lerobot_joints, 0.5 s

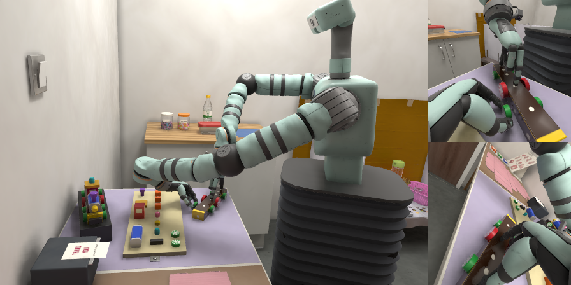R joints 98 20 -110 93 77 -19 29, 392 112 38, 0 0 -100, 12 99 0, 58, tips 13 -11 103, 13 82 105, 6 36 62. L joints 58 25 -36 36 144 -141 -8, 446 194 17, -69 14 -71, 9 99 11, 10, tips 12 -23 104, 13 -55 105, 6 -37 56. Torso joints 260. Base. Camera 145 1145 517, 24 -93 -27, -96 -26 5
{"right_j1.pos": 97.8, "right_j2.pos": 20.3, "right_j3.pos": -110.5, "right_j4.pos": 92.8, "right_j5.pos": 77.1, "right_j6.pos": -18.9, "right_j7.pos": 28.9, "right_grip.pos": 71, "right_thumb_x.pos": 12.6, "right_thumb_y.pos": -11.0, "right_thumb_z.pos": 103.0, "right_index_x.pos": 13.0, "right_index_y.pos": 82.1, "right_index_z.pos": 105.3, "right_middle_x.pos": 5.6, "right_middle_y.pos": 36.2, "right_middle_z.pos": 62.1, "left_j1.pos": 57.7, "left_j2.pos": 24.9, "left_j3.pos": -36.3, "left_j4.pos": 35.7, "left_j5.pos": 144.1, "left_j6.pos": -141.3, "left_j7.pos": -7.7, "left_grip.pos": 12, "left_thumb_x.pos": 11.9, "left_thumb_y.pos": -23.4, "left_thumb_z.pos": 104.1, "left_index_x.pos": 12.8, "left_index_y.pos": -54.7, "left_index_z.pos": 105.3, "left_middle_x.pos": 5.7, "left_middle_y.pos": -37.1, "left_middle_z.pos": 55.8, "t1.pos": 260.1, "forward.pos": 0.0, "left.pos": 0.0, "turn_left.pos": 0.0}

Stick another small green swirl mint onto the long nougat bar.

{"right_j1.pos": 98.2, "right_j2.pos": 19.3, "right_j3.pos": -111.5, "right_j4.pos": 92.0, "right_j5.pos": 78.8, "right_j6.pos": -19.3, "right_j7.pos": 28.3, "right_grip.pos": 53, "right_thumb_x.pos": 12.6, "right_thumb_y.pos": -11.2, "right_thumb_z.pos": 103.3, "right_index_x.pos": 13.2, "right_index_y.pos": 74.1, "right_index_z.pos": 106.3, "right_middle_x.pos": 5.6, "right_middle_y.pos": 37.0, "right_middle_z.pos": 61.4, "left_j1.pos": 56.7, "left_j2.pos": 25.6, "left_j3.pos": -36.3, "left_j4.pos": 37.9, "left_j5.pos": 144.3, "left_j6.pos": -141.0, "left_j7.pos": -7.0, "left_grip.pos": 0, "left_thumb_x.pos": 12.0, "left_thumb_y.pos": -27.7, "left_thumb_z.pos": 103.2, "left_index_x.pos": 13.7, "left_index_y.pos": -49.7, "left_index_z.pos": 104.4, "left_middle_x.pos": 5.7, "left_middle_y.pos": -37.2, "left_middle_z.pos": 57.1, "t1.pos": 259.7, "forward.pos": 0.1, "left.pos": -0.1, "turn_left.pos": 0.0}
